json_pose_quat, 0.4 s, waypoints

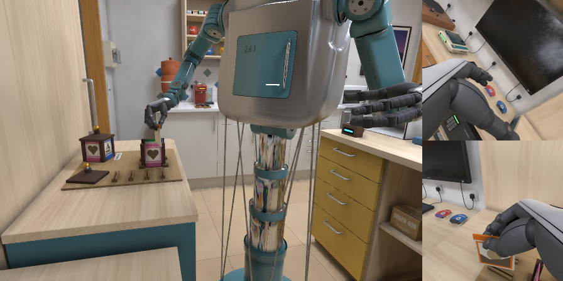R 267 -319 195, 39 60 -70, 88 -47 10, 0, tips 15 43 123, 23 55 125, 6 54 124. L 328 307 326, 29 -95 -15, -94 -31 16, 96, tips 15 12 123, 21 -106 124, 4 -106 125. Base. Camera 834 395 375, -75 -62 -25, -64 77 1
{"right": {"position": [0.267, -0.319, 0.195], "rotation": [0.162, -0.779, -0.491, -0.354], "gripper": 0.000, "thumb": [0.015, 0.043, 0.123], "index": [0.023, 0.055, 0.125], "middle": [0.006, 0.054, 0.124]}, "left": {"position": [0.328, 0.307, 0.326], "rotation": [0.430, 0.645, -0.399, 0.489], "gripper": 0.096, "thumb": [0.015, 0.012, 0.123], "index": [0.021, -0.106, 0.124], "middle": [0.004, -0.106, 0.125]}, "base": [0.000, 0.000, 0.000]}

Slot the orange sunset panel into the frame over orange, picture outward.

{"right": {"position": [0.261, -0.344, 0.195], "rotation": [0.231, -0.652, -0.657, -0.299], "thumb": [0.022, 0.086, 0.095], "index": [0.019, 0.033, 0.113], "middle": [0.004, 0.033, 0.111]}, "left": {"position": [0.327, 0.307, 0.326]}}
